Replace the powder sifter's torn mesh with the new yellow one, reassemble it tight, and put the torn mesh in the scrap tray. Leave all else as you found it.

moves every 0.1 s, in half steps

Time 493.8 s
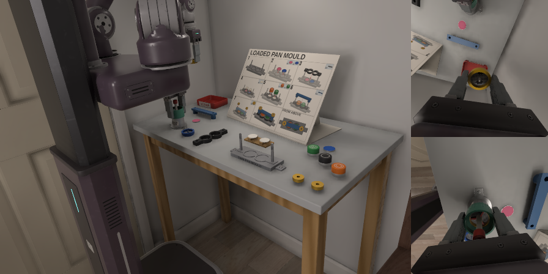C523 R460600543500600501565499576059e463481511 L479557591500600499426500567049e445451554

R502498495498586499500
R499498497500576500500
R498498499500552500500
R499498497500522500500
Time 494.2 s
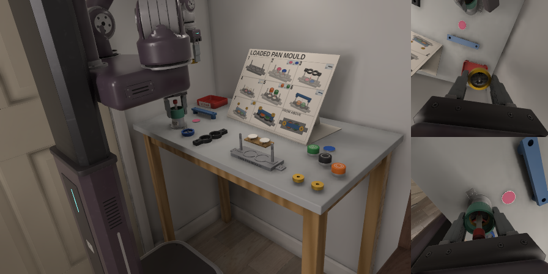C523 R461600543500600500594500535058e463481511 L479557591500600499426500567049e445451554

hold
hold
R499498497500506500519
hold
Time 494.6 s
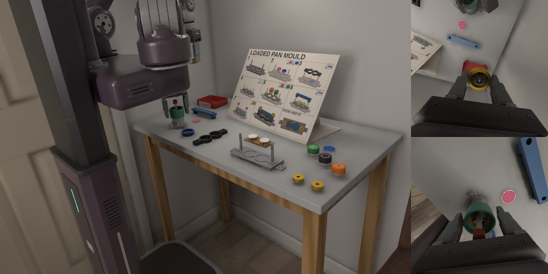C523 R460600543500600500594500533076e463481511 L479557591500600499426500567049e445451554

hold
hold
R502484496 L505506502
R501458498 L517522512
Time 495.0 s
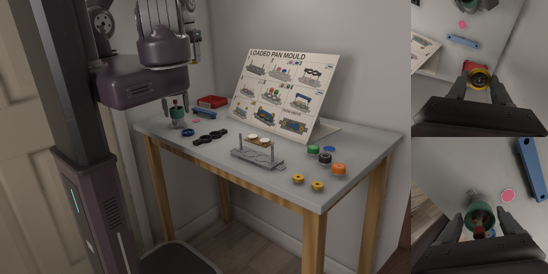C523 R461597543500600500595500532076e463480511 L480558592500600499426500567049e445452554

R505428494500502500500 L531544525
R513404486500506500500 L545566537503500499500
R535410465500512500500 L552580545503502499500
R566440435498516499500 L555584549
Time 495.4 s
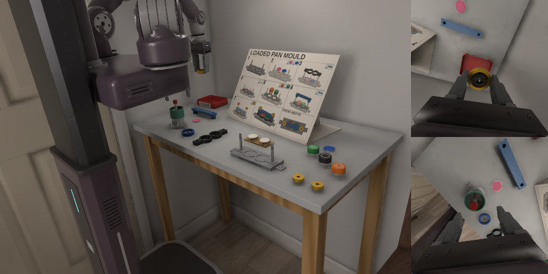C523 R466580538500600501596500526076e466465503 L489574600499600499426500568049e453467562

R579466421497518501500 L549578542
R572482427498520499500 L537564530
R554490443498518499500 L522544519503502497500
R532496464498514499500 L511526509
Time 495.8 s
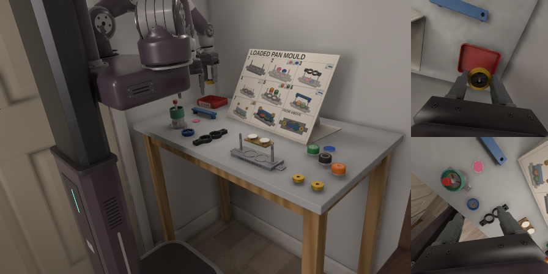C523 R480576524499600500599501513076e476457495 L497586607500600500427500568049e459484568

R515498481 L504512502
R506498492499504497500 L501504498
hold
R501498498500500500500
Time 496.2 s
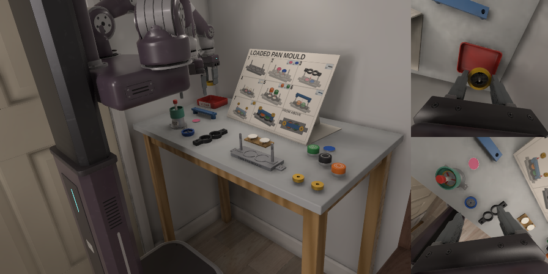C523 R481576523500600500599500510076e477456494 L497588607500600500427500568049e459486568

hold
hold
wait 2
L499522493
L497548488
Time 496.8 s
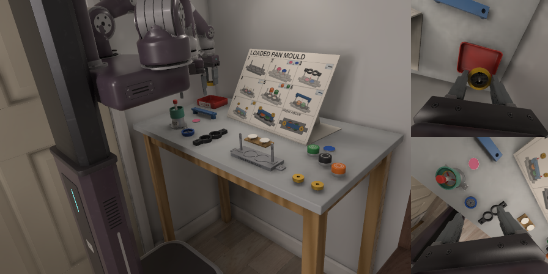C523 R481576523500600500599500510076e477456494 L497590607500600500427500568049e460488568

L496568485
L496576485500502500500
L498568490
L500552496
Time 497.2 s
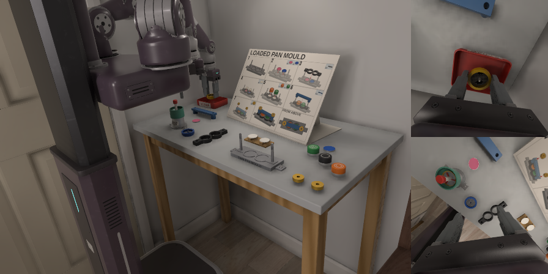C523 R481576523500600500599500510076e477456494 L496605604500600500428500569049e461499569

L499534497
L499518497
L499506497
hold
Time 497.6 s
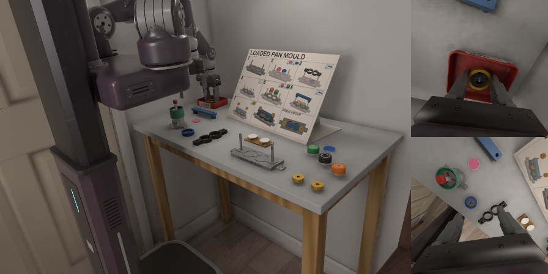C523 R481576523500600500599500510076e477456494 L496611604500600500428500569049e462504569

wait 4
L498496499
hold
hold
hold
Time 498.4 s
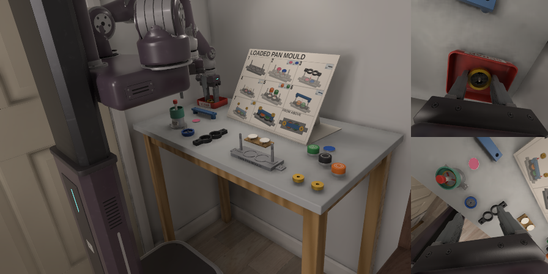C523 R481576523500600500599500510076e477456494 L496610604500600500428500569049e461504569

L501498498500500500514
hold
hold
hold
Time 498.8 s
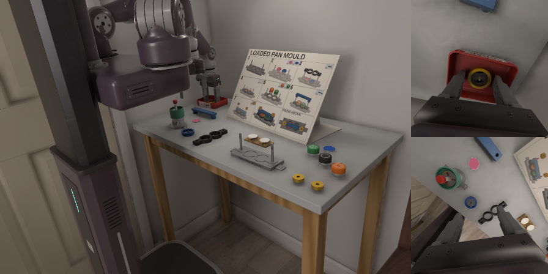C523 R481576523500600500599500510076e477456494 L496610604500600500428500569063e461504569

L499486497
L499462497
L495432496
L491406490
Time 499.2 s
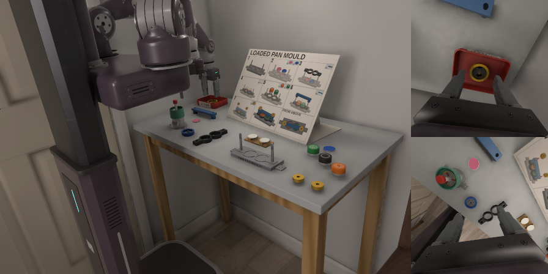C523 R481576523500600500599500510076e477456494 L496603604500600500428500569063e461496569

L488404484
L481420478
L481448478
L487468485
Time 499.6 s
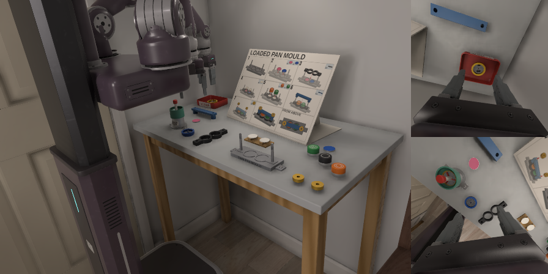C523 R481576523500600500599500510076e477456494 L492585600501600500428500569063e458479565

L493482490
hold
hold
hold
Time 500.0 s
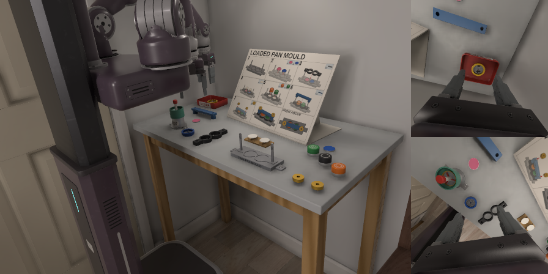C523 R481576523500600500599500510076e477456494 L492584600500600500428500569063e457477565

hold
hold
L499498497
hold
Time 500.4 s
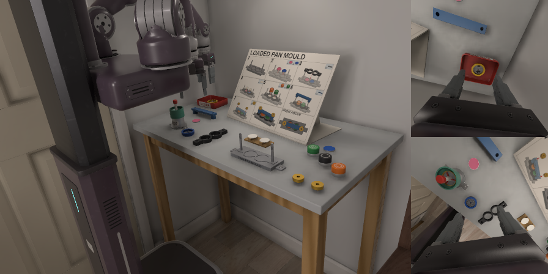C523 R481576523500600500599500510076e477456494 L492584600500600500428500569063e457477565

hold
hold
hold
hold
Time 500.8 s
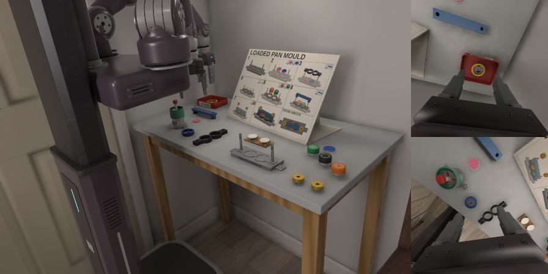C523 R481576523500600500599500510076e477456494 L492584600500600500428500569063e457477565

done
